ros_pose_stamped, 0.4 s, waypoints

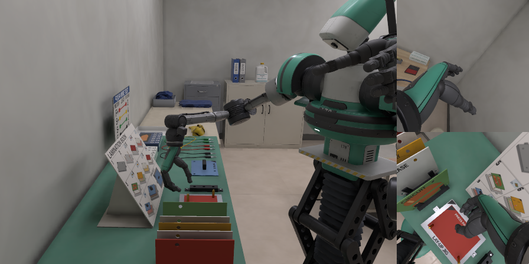R 449 -281 134, -47 30 -83, 86 -3 -50, 34, tips 15 23 124, 21 71 125, 4 72 125, -12 72 122, -28 74 109. L 507 376 585, 93 -21 -29, -25 -97 -8, 96, tips 15 12 123, 21 -106 124, 4 -106 125, -13 -107 122, -28 -104 102. Base. Camera 912 710 623, -45 -85 -26, -89 46 2
right_pose: {position: {x: 0.4486, y: -0.2811, z: 0.1343}, orientation: {x: -0.712, y: -0.638, z: 0.078, w: 0.283}}
right_gripper: {position: 0.0338}
right_thumb: {thumb_x: 0.0153, thumb_y: 0.0228, thumb_z: 0.1242}
right_index: {index_x: 0.0206, index_y: 0.0713, index_z: 0.1250}
right_middle: {middle_x: 0.0045, middle_y: 0.0719, middle_z: 0.1254}
right_ring: {ring_x: -0.0125, ring_y: 0.0718, ring_z: 0.1220}
right_little: {little_x: -0.0278, little_y: 0.0742, little_z: 0.1094}
left_pose: {position: {x: 0.5066, y: 0.3756, z: 0.5852}, orientation: {x: 0.793, y: -0.125, z: 0.595, w: 0.041}}
left_gripper: {position: 0.0960}
left_thumb: {thumb_x: 0.0150, thumb_y: 0.0120, thumb_z: 0.1231}
left_index: {index_x: 0.0211, index_y: -0.1056, index_z: 0.1242}
left_middle: {middle_x: 0.0040, middle_y: -0.1062, middle_z: 0.1253}
left_ring: {ring_x: -0.0126, ring_y: -0.1069, ring_z: 0.1215}
left_little: {little_x: -0.0282, little_y: -0.1044, little_z: 0.1022}
base: {forward: 0.0000, left: 0.0000, turn_left: 0.000}

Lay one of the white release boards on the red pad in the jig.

right_pose: {position: {x: 0.4676, y: -0.1943, z: 0.1706}, orientation: {x: -0.569, y: -0.789, z: 0.038, w: 0.228}}
right_gripper: {position: 0.0341}
right_thumb: {thumb_x: 0.0155, thumb_y: 0.0224, thumb_z: 0.1247}
right_index: {index_x: 0.0206, index_y: 0.0712, index_z: 0.1251}
right_middle: {middle_x: 0.0045, middle_y: 0.0718, middle_z: 0.1254}
right_ring: {ring_x: -0.0125, ring_y: 0.0716, ring_z: 0.1220}
right_little: {little_x: -0.0277, little_y: 0.0743, little_z: 0.1094}
left_pose: {position: {x: 0.5067, y: 0.3756, z: 0.5852}, orientation: {x: 0.793, y: -0.125, z: 0.595, w: 0.041}}
base: {forward: 0.0001, left: 0.0001, turn_left: 0.000}
